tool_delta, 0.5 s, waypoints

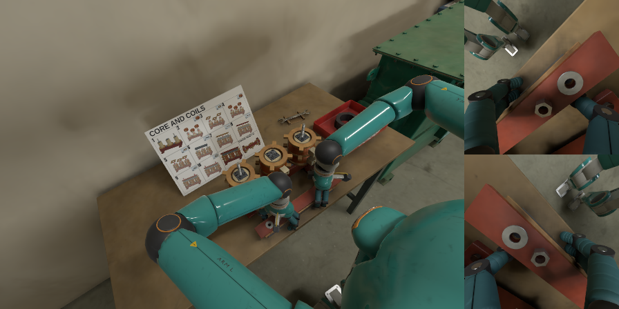R 205 738 374, 3 100 -3, -16 -3 -99, 69, tips 0 -45 145, 12 37 147, -12 45 147. L 49 737 275, 2 100 -6, -96 3 28, 68, tips 0 45 145, 12 -37 147, -12 -43 147. Base. Camera 755, -12 77 63, 99 16 0

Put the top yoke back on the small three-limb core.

R500500500500500500488t500507500i500491500m500500500 L500500500500500500490t500496500i500509500m500499500 B500500500
